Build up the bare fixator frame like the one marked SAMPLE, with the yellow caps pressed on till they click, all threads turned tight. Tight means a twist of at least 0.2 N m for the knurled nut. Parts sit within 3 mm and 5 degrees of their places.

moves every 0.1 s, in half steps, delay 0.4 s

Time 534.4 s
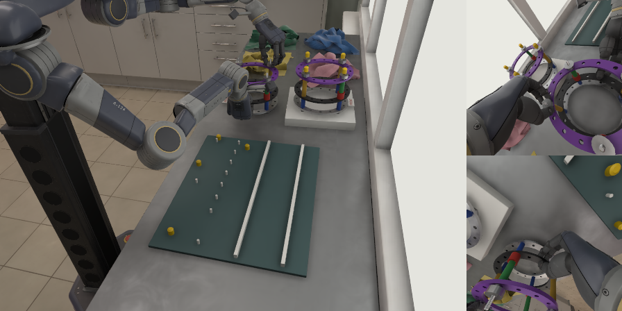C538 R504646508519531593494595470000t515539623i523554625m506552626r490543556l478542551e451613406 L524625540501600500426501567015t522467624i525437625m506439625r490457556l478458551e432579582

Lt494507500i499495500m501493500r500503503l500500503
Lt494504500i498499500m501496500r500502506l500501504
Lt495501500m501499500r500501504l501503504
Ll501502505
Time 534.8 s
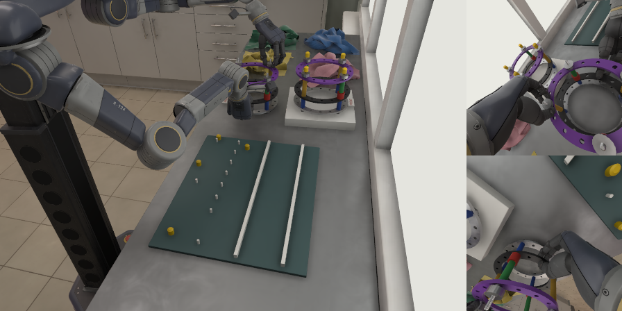C538 R504646508519531593494595470000t515539623i523554625m506552626r490543556l478542551e451613406 L524625541501600500426501567021t523470624i526434626m505436625r490457556l478458551e432579582

Lr500500502
Lt499500500r500500502
Lr500500502l500500502
Lr500500502
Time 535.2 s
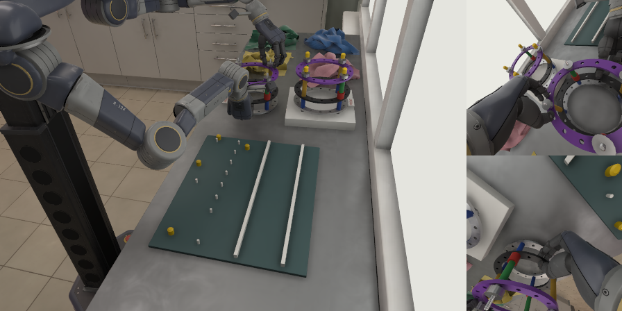C538 R504646508519531593494595470000t515539623i523554625m506552626r490543556l478542551e452613406 L524625540501600500426501568031t517476624i524430626m506430625r490460561l478460555e432579582

Lr500500502
L497490497t500502500i500497499m500498500r500500502
L495476493501502502500
L491456495501498502500i500498500
L490436498500490500500
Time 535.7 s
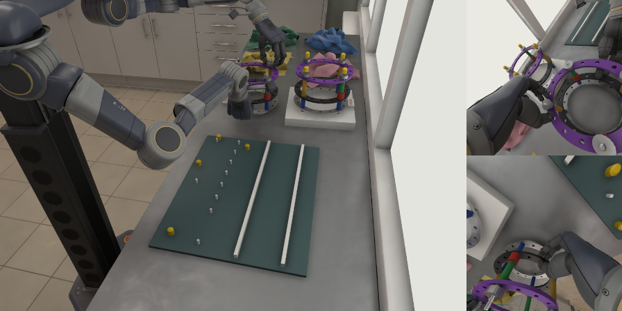C538 R504646508519531593494595470000t515539623i523554625m506552626r490543556l478542551e452613406 L524625540501600500426501568031t515476624i524431626m507430625r490460564l478461560e432579582

L475440502500480500500e474464515
L450464506500472500500e453466522
L434486508500468500500e434480524
Re501498502 L430496510500466500500e429484522
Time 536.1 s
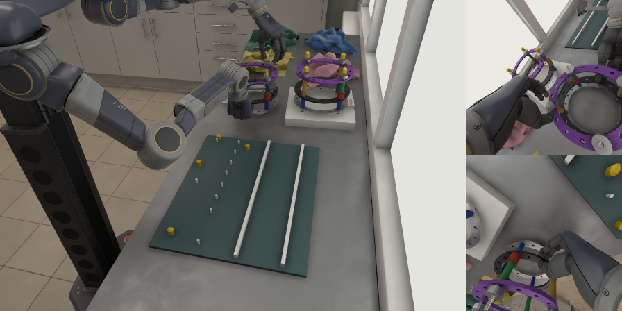C538 R504646508519531593494595470000t515539623i523553625m506552626r490543556l478542551e451613406 L524618540500600500425500567035t515478624i524428625m507428625r490460566l478461560e433576583

L432498509500466500500e433480517
L434500508500468500500e436482514
L442498507500472500500
L450502504500474500500
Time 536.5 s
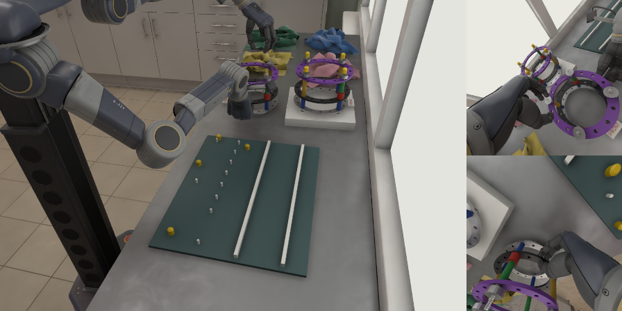C538 R504646508519531593494595470000t515539623i523554625m506553626r490543556l478542551e451612406 L513611542500600500413500549035t515478624i524428626m507428625r490460566l478461560e422570587

L464508502500480500500
L479516502500486500500
Re502498504 L491520499499472503500e504522500
L497512497499444503500e528548499
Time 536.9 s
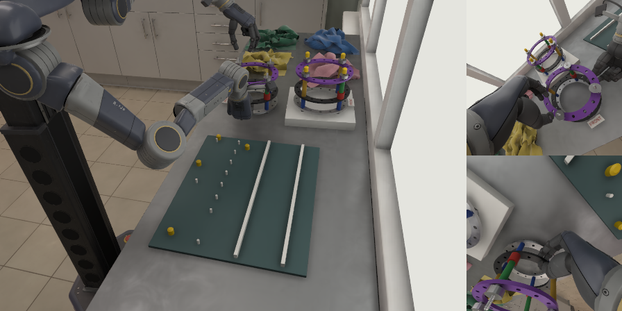C538 R504646508519531593494595470000t515539623i523554625m506552626r490543556l478542551e452613406 L500612544501600500404501528035t515478624i524428626m507428625r490460566l478461560e408566590

L498504496500420500500e552536495
L498500496502410499500
Rt503525489 L499498498502414499500
L499500498500432500500e575488483
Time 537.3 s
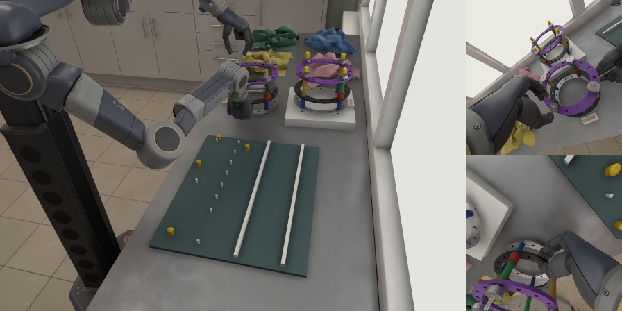C538 R504646508519531593494595470000t515539623i523554625m506552626r490543556l478542551e451613406 L496615545500600500400500507035t515478624i524428626m507428625r490460566l478461560e403567590

L497498499500454500500e553476486
L497498497502478499500
L497498497
hold
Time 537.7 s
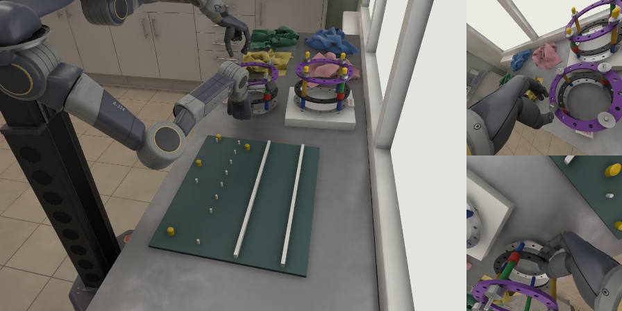C538 R504646508519531593494595470000t515539623i523553625m506552626r490543556l478542551e451613406 L496616545500600500415500447035t515478624i524428626m507428625r490460566l478461560e417571589

hold
L499518498498500501500
L499538498
L498540501e501514497
L497530499
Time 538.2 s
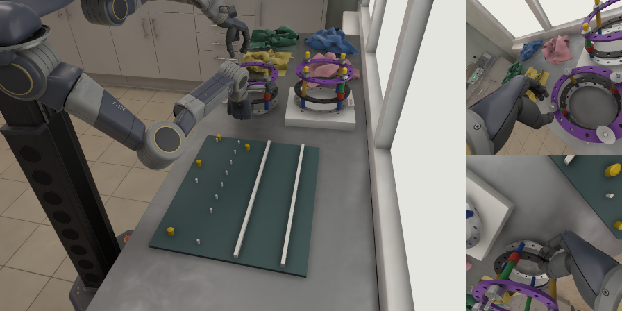C538 R504646508519531593494595470000t515539623i523553625m506552626r490543556l478542551e451613406 L496616545501600501424501435035t515478624i524428626m507428625r490460566l478461560e424568587

L497516499
hold
hold
hold
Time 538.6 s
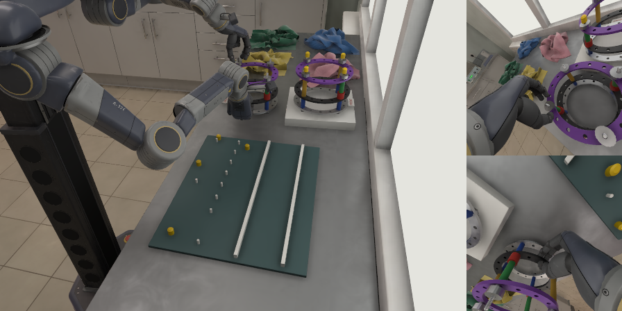C538 R504646508519531593494595470000t515539623i523553625m506552625r490543556l478542551e451613406 L496622545500600500424500435035t515478624i524428626m507428625r490460566l478461560e423571587

Lt500495500i500506500m500505500
hold
Lt500495500i500506500m500505500
Lt500496500i500506500m500505500
Lt500496500i500506500m500505500
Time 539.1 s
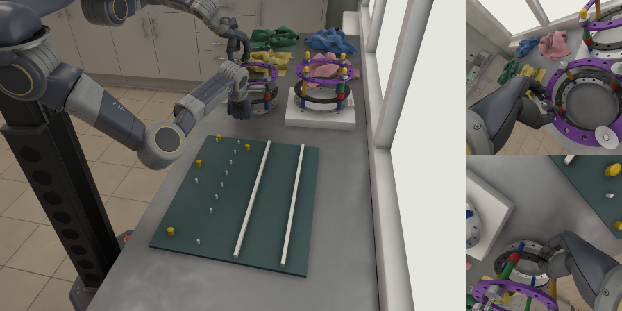C538 R504646508519531593494595470000t515539623i523553625m506552626r490543556l478542551e451613406 L496625545500600500424500435034t515478624i524428626m507428625r490460566l478461560e423572587

Lt500501500i500506500m500505500
Lt500499500i500503500m500501500
Lt501483495i498509497m499506497r500500499l501500498
Lt503468488i497515494m499512494r500500497l501500497
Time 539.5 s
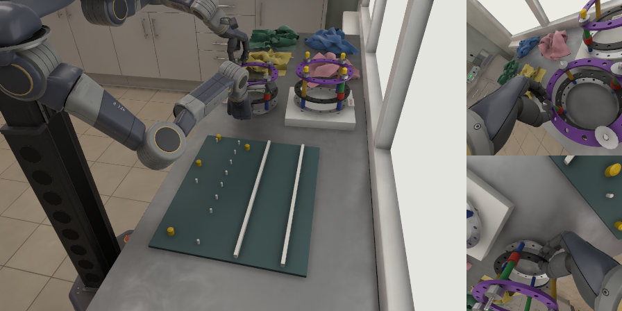C538 R504646508519531593494595470000t515539623i523553625m506552626r490543556l478542551e451613406 L496625545500600500424500435022t515473625i524436626m507435625r490460566l478461560e423572587

Lt505459481i496520491m499517491
L497498499502510499500r500500497l501500497
L497500499502528499500i496521491m499518491r500500497
L497500499500540500500i497521491l500500498
L497500499500546500500m500517492r500500497l500500498
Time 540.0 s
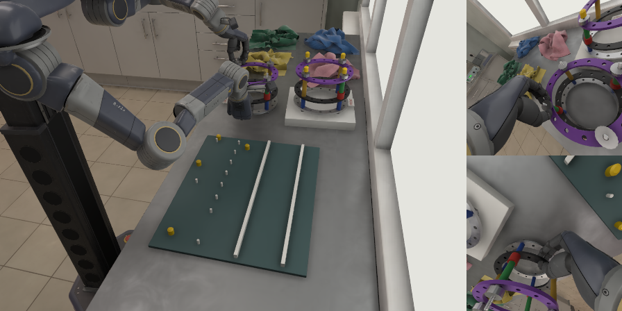C538 R504646508519531593494595470000t515539623i523553625m506552626r490543556l478542551e451613406 L496625545500600500424500435017t514470624i524439626m506438625r490460564l479461558e423572587

L497500499500546500500e457492507
L499500498500546500500t502462482r500499497l500499498
L498500496500546500500
L498500494500546500500t497462481m500514493l500499498
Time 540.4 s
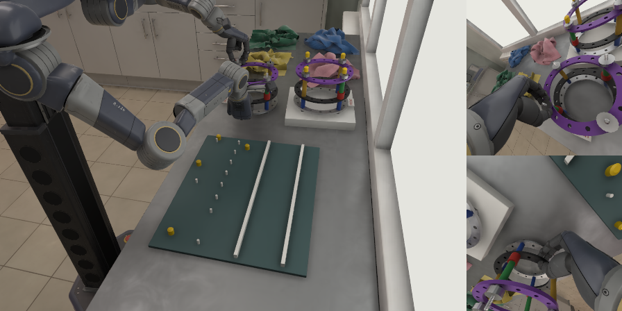C538 R504646508519531593494595470000t515539623i523553625m506552626r490543556l478542551e451613406 L496625545500600500412500453015t517470624i523439626m504440624r490460561l479461555e418572588

L498500494500536500500t494463482i496523491r499499498
L498498494499518498500
Lt491464482i496524490m500512494r499499499l500499499
L497500493500502500500
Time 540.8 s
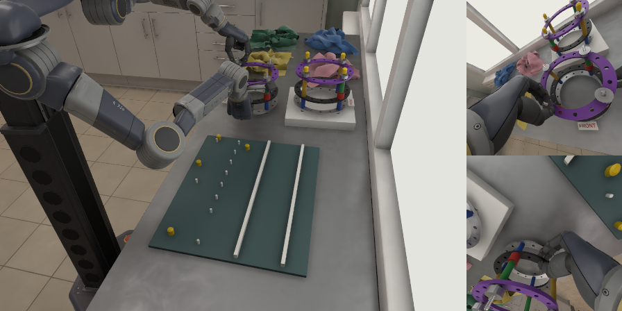C538 R504646508519531593494595470000t515539623i523554625m506552626r490543556l478542551e451613406 L496625546500600500401500486014t524468624i524438626m505442624r491459558l479460553e408571590

Lt489464482r500498499
Lt495482494i493511496m500507497r500499500
Lt501501500i496497501m500501500r500501500l500501500
Lt502502500i497496501m501500500
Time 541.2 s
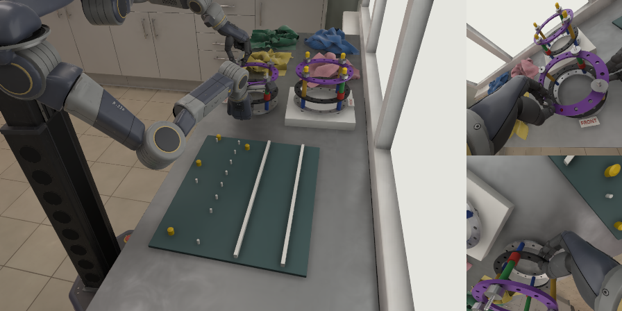C538 R504646507519531593494595470000t515539623i523554625m506552626r490543556l478542551e451613406 L496625546501600500400501498013t524468624i528439626m506441624r490458556l478459551e405571590

Lt501503500i500496500m501499499
Lt500504500i499496500m501497500
Lt497507500i500492499m500492500r500501502l501500502
L498498494t493506501i497494499m501491501r500501504l501501503
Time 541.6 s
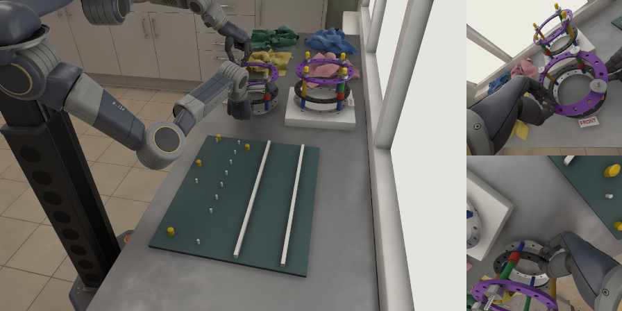C538 R504646507519531593494595470000t515539623i523554625m506552626r490543556l478542551e451613406 L496625545501600500400501498015t524469624i528438626m505440625r490458556l478459551e405571590

Lt492503501i497497500m501492501r500501507
Li497501500m500497501l501501505
Lt496499500m500500501r500500504
Lm500502500r500499503l500500503
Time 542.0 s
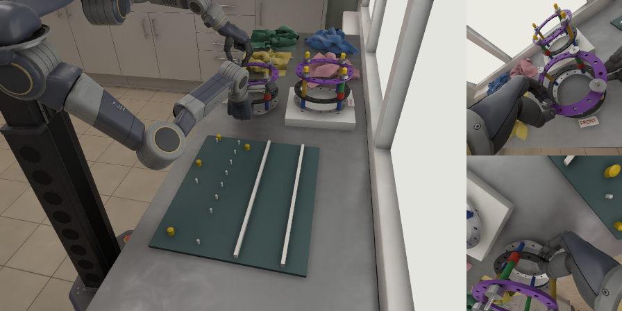C538 R504646507519531593494595470000t515539623i523554625m506552626r490543556l478542551e451613406 L496625545500600500400500498027t524474624i527431626m506434624r490459557l478460552e405571590

Lr500500502l500500502
Ll500500502
Lr500500501
hold
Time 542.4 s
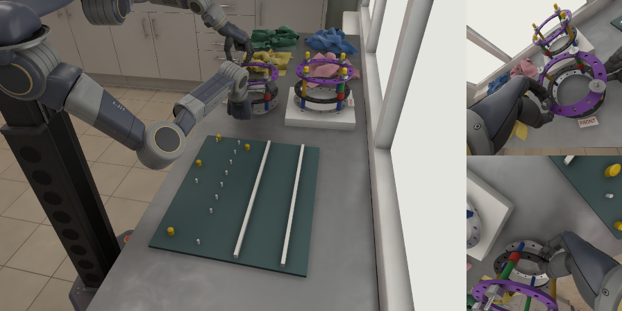C538 R504646508519531593494595470000t515539623i523554625m506552626r490543556l478542551e451613406 L496625545500600500400500498031t516476624i524430626m506430626r490460564l479461557e405571590

hold
hold
L497500497
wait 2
Rt501520492i499493498m498481487 L497482497t500503500i500498500m500497500e503484501
Rt500507498i500498499m500493496 L497464497m500496500
R498498496t500499500i500501500m500501500 L497450497m500497500
R497496493t500498500i499502500m499502500 L497444497m500499500
R495494478t500497500i500503500m499502500 L497452499
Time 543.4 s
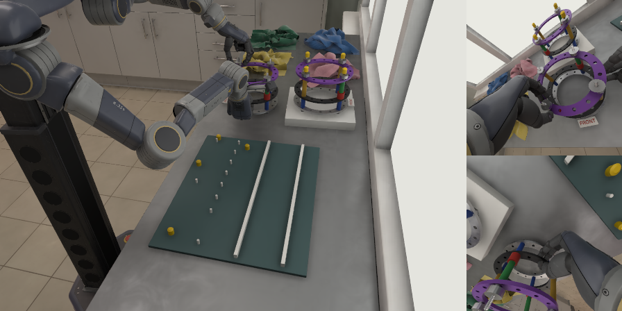C538 R504646508519531593494595470000t515539623i523554625m506552626r490543556l478542551e451613406 L496625545500600500400500498030t515476624i524430626m506431625r490460566l478461559e405571590

R490490461t500496500i500504500m499503499 L498466496
R485478439t500490500i500510499m500512498r500498504l500499504 L498482496e506484498
R482466423t500492501i500509500m500511499l500499503e481508441
R480450417499498498500i500506500m501507500r500498507l501498506e483500440
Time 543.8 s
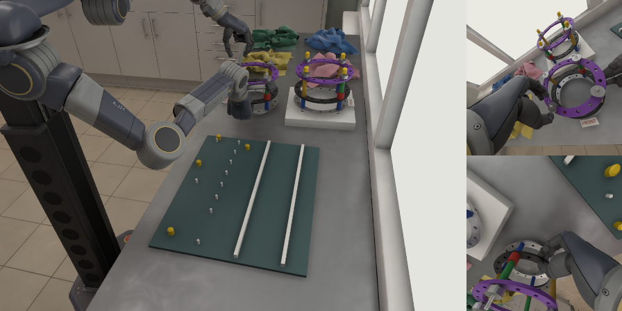C538 R504646507519531593494595470003t515537624i524556626m506555626r490543556l478542551e451613406 L496616545500600500400500498035t515478624i524429626m506428625r490460566l478461559e405565590

R477436421498496496500r500499504l500500503e486492445
R470426428493490494500r500500504l500501503
R464420435488484488500r500500502l500500502
R460418441484480483500r500500502
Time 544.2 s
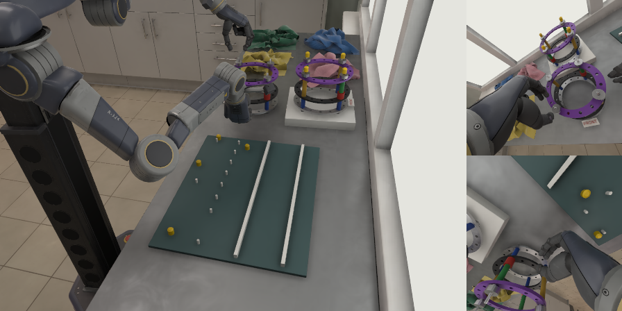C538 R502641495519531593494595470021t515529624i524564625m506565625r490542559l478541553e448615396 L496611545500600500400500498035t515478624i524429626m506428625r490460566l478461559e405562590

R457418440482478479500r500500502e513458458
R458428431482476479500l501500501e505456450
R460440421481474480500r500499501l501500501e494462446
R466456410481474480500e480472443
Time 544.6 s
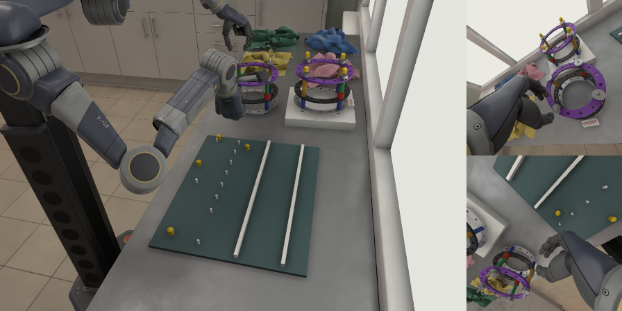C538 R496626479515535593501594465024t515527625i524566625m507567625r490541564l478541557e445613384 L496611545500600500400500498035t515478624i524429626m506428625r490460566l478461559e405562590

R471472401482476479500l500499501e463484439
R476482397482476479500e451490436
R478488396482476479500e444492439
R480490396481476480500e434480432
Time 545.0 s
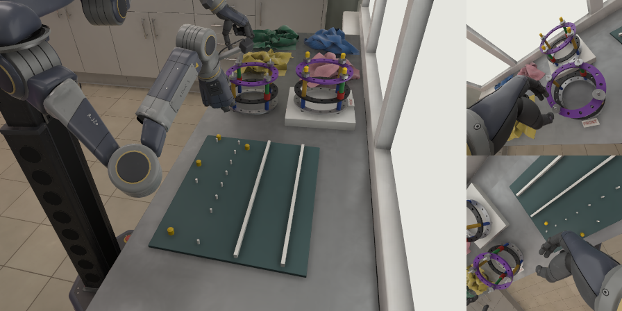C538 R487611464505546589522586454024t515527625i524566625m507567625r490541566l479540559e446604374 L496611545500600500400500498035t515478624i524429626m506428625r490460566l478461559e405562590

R480490396481476480500e427468431
R478490396481476480500e421480442
R478490396482476479500e417498459
R479490398482476479500e418504470 L497498499
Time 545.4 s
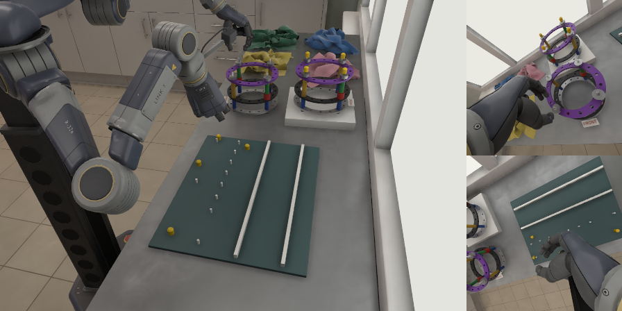C538 R481607442498557582544574449024t515527625i524566625m507567625r490540566l478539560e435602360 L496611545500600500400500498035t515478624i524429626m506428625r490460566l478461559e405562590

R479492398481476480500e418506476
R479492398481476480500e419506484
R478490396481476480500e423508492
R478490396481476480500e425510497
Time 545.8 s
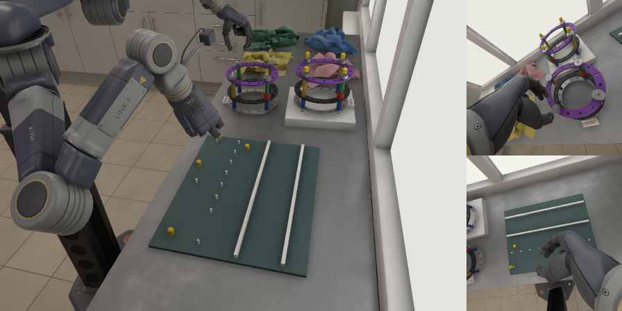C538 R477605418494569572564558449024t515527625i524566625m507567625r490540566l478539560e418598347 L496611545500600500400500498035t515478624i524429626m506428625r490460566l478461559e405562590

R479492398482476477500e430512504
R479492398482476477500e436512508
R478492396481478480500
R477492399481478480500
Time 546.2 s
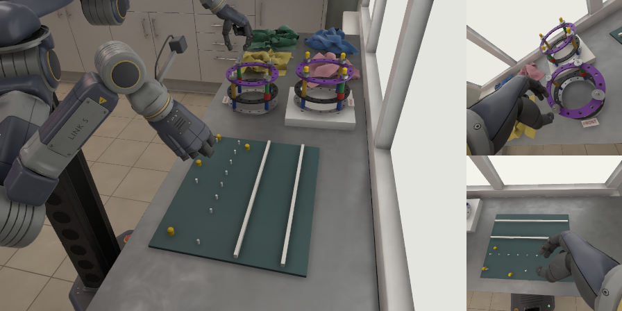C538 R472604395494579560580540455024t515527625i524566625m507567625r490540566l478539560e399600344 L496611545500600500400500498035t515478624i524429626m506428625r490460566l478461559e405562590

R478492401481478482500
R479492409484480483500
R481494419485482485500
R483496435488486488500
